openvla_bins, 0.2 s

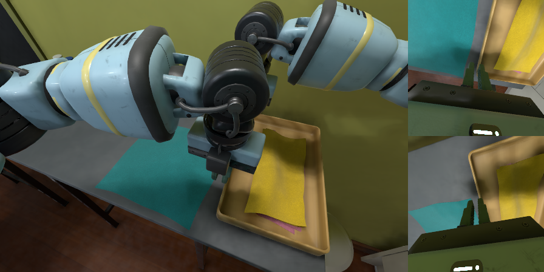R 95 -46 472, 0 66 75, 93 28 -24, 11. L 33 77 365, -1 66 75, 93 28 -24, 10. Base. Head -3 49. Camera 412, 0 -66 -75

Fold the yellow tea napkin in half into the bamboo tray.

145 130 127 126 127 127 15 145 129 127 128 127 127 14 128 128 128 128 128
